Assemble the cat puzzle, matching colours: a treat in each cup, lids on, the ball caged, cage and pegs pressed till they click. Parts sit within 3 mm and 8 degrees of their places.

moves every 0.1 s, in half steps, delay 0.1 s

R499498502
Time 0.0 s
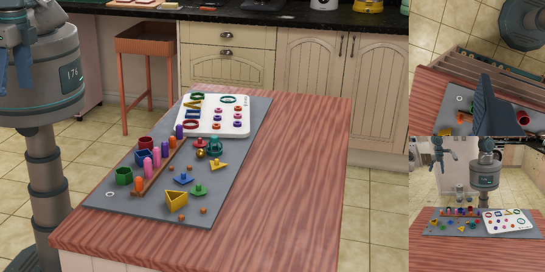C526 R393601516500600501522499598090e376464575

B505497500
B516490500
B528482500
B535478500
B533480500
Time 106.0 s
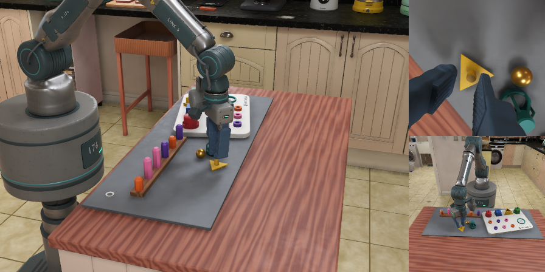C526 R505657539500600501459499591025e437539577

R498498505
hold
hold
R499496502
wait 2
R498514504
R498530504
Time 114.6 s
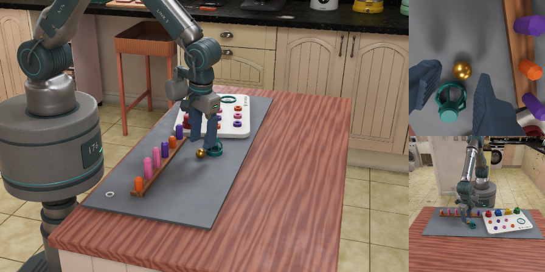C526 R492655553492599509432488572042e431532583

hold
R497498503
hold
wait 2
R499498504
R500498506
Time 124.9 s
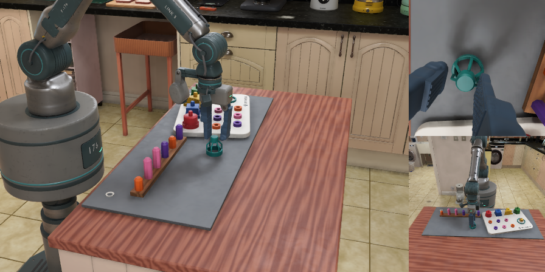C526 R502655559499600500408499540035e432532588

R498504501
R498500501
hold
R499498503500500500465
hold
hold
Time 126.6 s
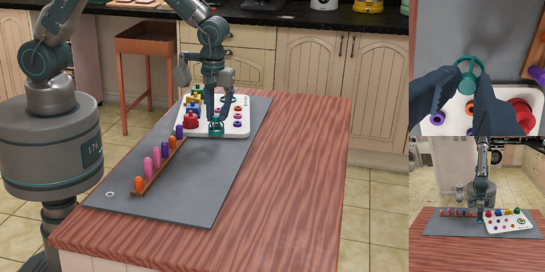C526 R504646575498600500406498534021e430527597

R514484614503488503500
R515484613503488501500
R517484612502488501500
R516484612502488501500
R514486612503488503500
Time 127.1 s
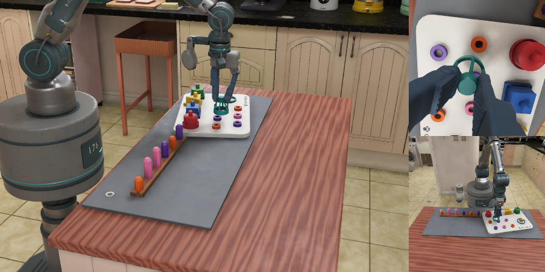C526 R508642603496600500403496524021e431526609

R513486612502486502500
R513486612502486502500
R516488611502488502500
R514492605503490504500
R513496593502490502500
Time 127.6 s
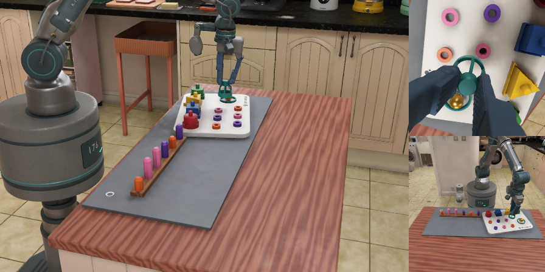C526 R512639631494600500401494513021e434529621

R509502571502492502500
R505508548502494500500
R502510526
R499504510
hold
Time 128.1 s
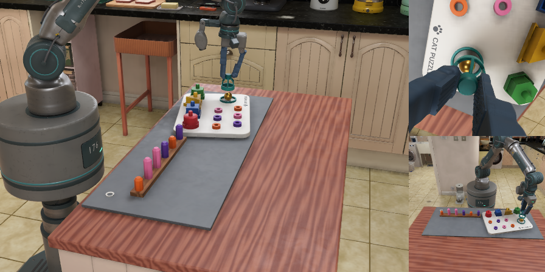C526 R515641648492600500401492507021e437533628

hold
hold
R498512496500498498500
R498526496500498494500
R498536496
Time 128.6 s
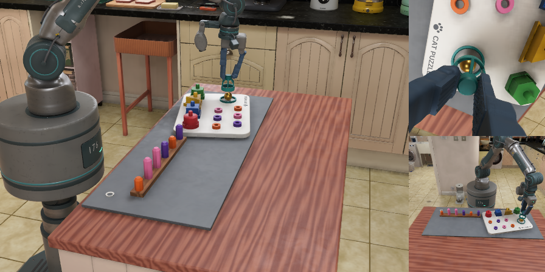C526 R515642648493600501400493506021e437533628

R498536498
R498532498
R498524498
R498516498
R498518498
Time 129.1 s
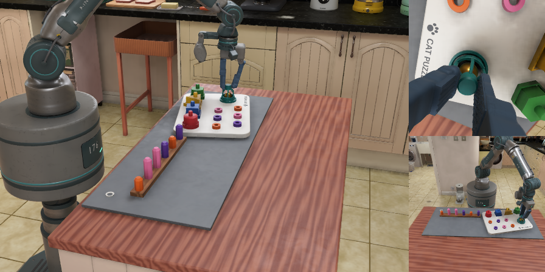C526 R515651648495600500400495506021e440535629

R498520500
R498528500
R498536500
R498542498
hold
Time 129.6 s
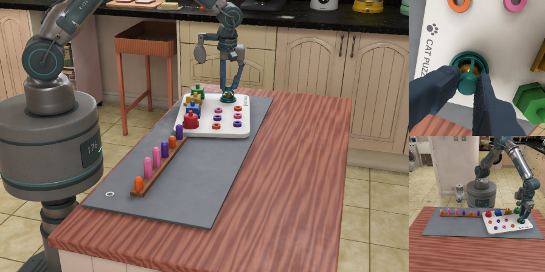C526 R515651648496600500400496506021e441536629

R496544498
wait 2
R496526500
R496512500
R496502500
R496496498
R496494498
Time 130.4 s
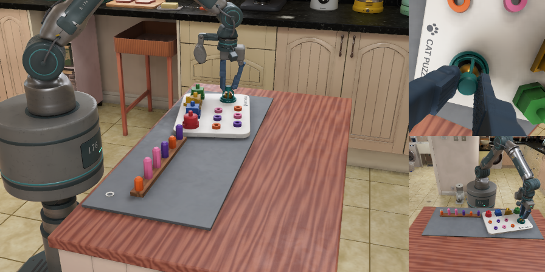C526 R515651648495600500400495506021e440536629

hold
hold
R498494500500500500511
hold
hold
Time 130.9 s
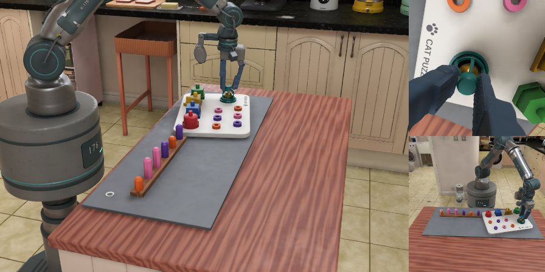C526 R515651648495600500400495506030e440535629

R498496498
R498492498
R496486498
R492476493
R487468483500502500500
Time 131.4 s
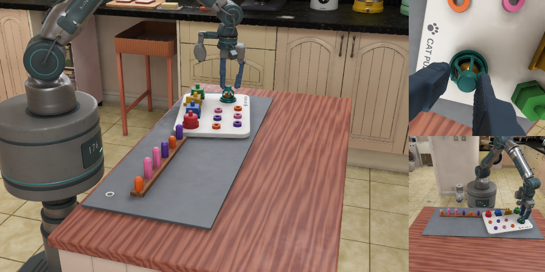C526 R515650648495600500400495506032e440535629

R477466459500504500500
R463472428500506500500
R451480406500506498500
R445488394500508498500
R443494393498508498500
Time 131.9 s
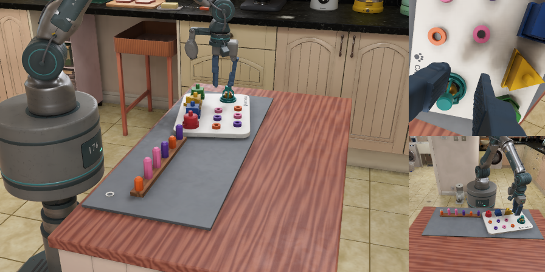C526 R507643633496600501401496510032e432528622

R446498393498508500500
R446500394498508500500
R444502393498508500500
R445502393498508498500
R445500394498508498500
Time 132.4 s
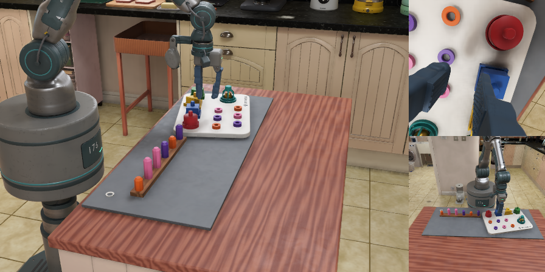C526 R493644606497600501401497517032e422521611

R446500394498508498500
R446500393498508498500
R444504393498508500500
R445506394498508500500
R449514401498506500500
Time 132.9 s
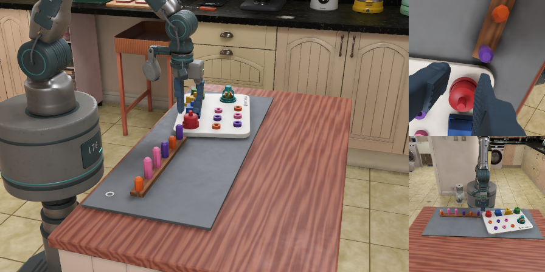C526 R480645580498600501403498524032e413518602

R457520412498506499500
R465526433
R478528458498504501500
R491522482498502501500
R496512495
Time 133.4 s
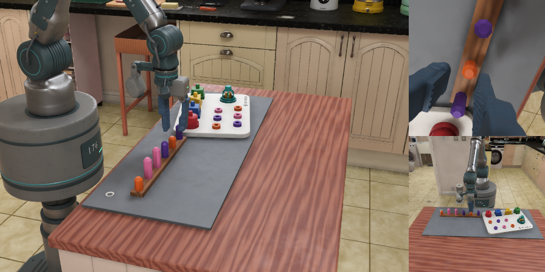C526 R472651562499600501404499528032e412519593

hold
hold
hold
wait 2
R501498504
hold
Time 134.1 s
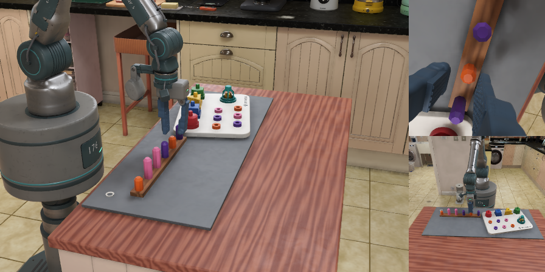C526 R472652562499600500404499528032e413519593

R499498504
hold
hold
hold
R498510501
R498524501
